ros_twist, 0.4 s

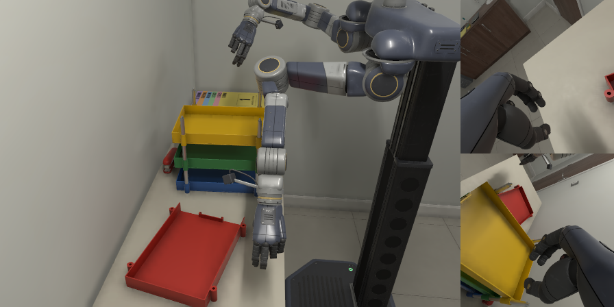R 498 -188 430, 42 6 -91, -3 100 5, 27, tips 15 26 124, 24 67 125, 6 68 125, -10 41 66, -21 39 60. L 378 514 162, 1 -5 -100, 1 -100 5, 26, tips 15 -26 125, 24 -67 126, 7 -67 125, -10 -41 66, -22 -39 60. Base. Camera 383 1202 868, 9 -85 -52, -99 -10 0

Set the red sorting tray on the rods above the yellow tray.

right_twist: {linear: {x: 0.000, y: 0.000, z: 0.000}, angular: {x: 0.00, y: 0.00, z: 0.00}}
right_gripper: {position: 0.028}
right_thumb: {thumb_x: 0.000, thumb_y: 0.000, thumb_z: 0.000}
right_index: {index_x: 0.000, index_y: 0.000, index_z: 0.000}
right_middle: {middle_x: 0.000, middle_y: 0.000, middle_z: 0.000}
right_ring: {ring_x: 0.000, ring_y: 0.000, ring_z: 0.000}
right_little: {little_x: 0.000, little_y: 0.000, little_z: 0.000}
left_twist: {linear: {x: 0.051, y: -0.060, z: -0.040}, angular: {x: -0.15, y: -0.02, z: 0.70}}
left_gripper: {position: 0.026}
left_thumb: {thumb_x: 0.000, thumb_y: 0.000, thumb_z: 0.000}
left_index: {index_x: 0.000, index_y: 0.000, index_z: 0.000}
left_middle: {middle_x: 0.000, middle_y: 0.000, middle_z: 0.000}
left_ring: {ring_x: 0.000, ring_y: 0.000, ring_z: 0.000}
left_little: {little_x: 0.000, little_y: 0.000, little_z: 0.000}
cmd_vel: {linear: {x: 0.000, y: 0.000}, angular: {z: 0.000}}
